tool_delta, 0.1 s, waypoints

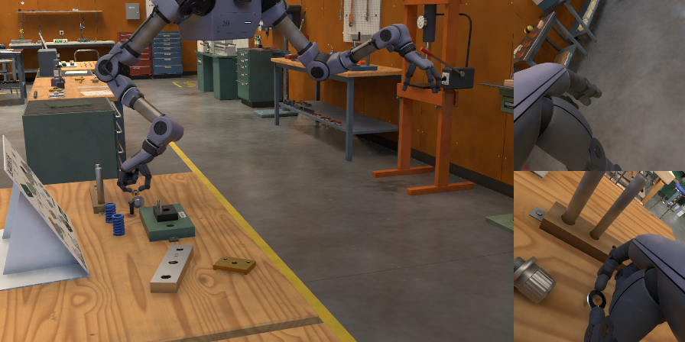R -394 545 1893, 0 100 0, -99 0 -13, 10, tips 15 28 108, 22 61 110, 5 44 69, -12 41 61, -27 38 56. L 595 279 2291, 0 100 0, -80 0 59, 96, tips 15 12 123, 26 -105 124, 5 -106 125, -16 -106 122, -40 -102 103. Base. Camera 571, 0 25 97, 100 1 0

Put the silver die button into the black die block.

R500500498500500500490t501510497i499491496m500500500r500500499l500500498 L500500500 B500500500
